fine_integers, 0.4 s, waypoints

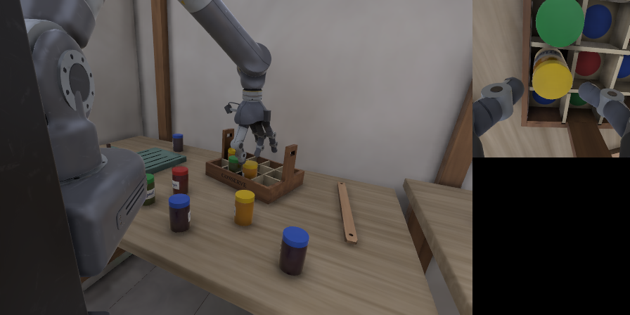R 491 -327 125, 5 -5 -100, 72 -69 7, 58, tips 0 -41 176, 30 102 173, 0 40 178, -30 102 173. Base. Camera -227 -222 364, 94 -8 -33, -7 -100 5
49076,-32697,12490,28332,12060,473,5830,0,-4141,17573,3034,10223,17277,0,4019,17803,-3034,10200,17261,0,0,0

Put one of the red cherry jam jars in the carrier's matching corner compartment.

47946,-26375,16760,28285,12216,445,6386,0,-4421,17573,3034,12335,15747,0,4219,17803,-3034,12408,15781,-2,0,4
